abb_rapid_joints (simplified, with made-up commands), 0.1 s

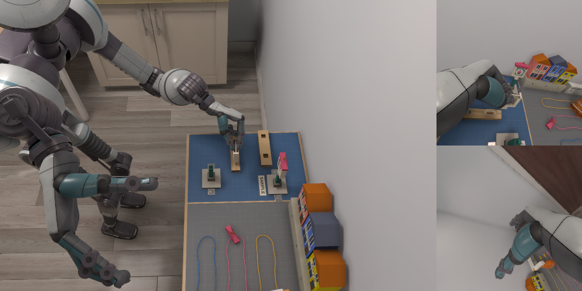R joints 50 122 -2 123 -115 75 -1, 553 -585 715, 98 -13 -15, -18 -90 -41, 119, tips 21 -14 152, 30 130 154, 6 130 155. L joints 44 16 -32 125 13 -79 82, 669 -61 172, 24 -71 -67, -94 -35 3, 0, tips 22 -52 153, 25 -70 155, 9 -55 79. Torso joints 499. Base. Camera 708 -747 1220, -8 54 -84, 99 14 0
T_ROB_R: MoveAbsJ [50.2,122.1,-1.5,123.2,-114.6,75.4,-0.5], v10, fine, tool0;
T_ROB_R: g_MoveTo 119.0;
T_ROB_R: Set_thumb [21.3,-13.6,151.9];
T_ROB_R: Set_index [29.9,129.6,153.6];
T_ROB_R: Set_middle [5.7,130.3,154.5];
T_ROB_L: MoveAbsJ [43.8,16.1,-32.2,124.6,13.1,-78.6,82.4], v10, fine, tool0;
T_ROB_L: g_MoveTo 0.0;
T_ROB_L: Set_thumb [21.6,-52.3,153.1];
T_ROB_L: Set_index [25.1,-69.6,155.2];
T_ROB_L: Set_middle [8.7,-55.2,78.9];
Set_torso [498.8];
Set_base [0.0,0.0,0.0];

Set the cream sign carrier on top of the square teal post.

T_ROB_R: MoveAbsJ [50.3,122.1,-1.6,123.2,-114.6,75.4,-0.6], v10, fine, tool0;
T_ROB_R: Set_thumb [21.2,-13.5,151.9];
T_ROB_R: Set_index [30.0,129.5,153.6];
T_ROB_L: MoveAbsJ [43.8,13.7,-34.9,129.4,9.8,-84.5,84.4], v300, fine, tool0;
T_ROB_L: Set_thumb [22.5,-66.9,147.8];
T_ROB_L: Set_index [27.6,-54.5,149.0];
T_ROB_L: Set_middle [8.7,-55.2,78.8];
Set_base [-0.2,0.0,0.0];
